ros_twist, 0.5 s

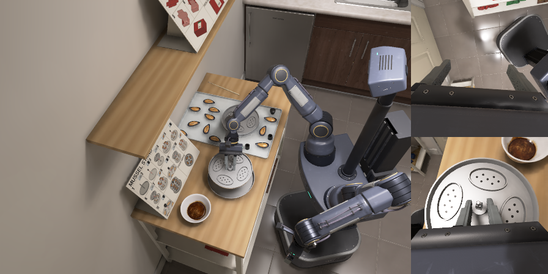R 542 -109 122, 19 61 -77, 96 -30 1, 27. L 377 343 181, 6 -6 -100, -70 -71 0, 110. Base. Camera 664 682 1503, -2 -59 -81, -98 16 -10

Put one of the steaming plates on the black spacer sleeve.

right_twist: {linear: {x: 0.000, y: 0.000, z: -0.113}, angular: {x: 0.00, y: 0.00, z: 0.00}}
right_gripper: {position: 0.000}
left_twist: {linear: {x: 0.000, y: -0.001, z: 0.000}, angular: {x: 0.00, y: 0.00, z: 0.00}}
left_gripper: {position: 0.110}
cmd_vel: {linear: {x: 0.000, y: 0.000}, angular: {z: 0.000}}
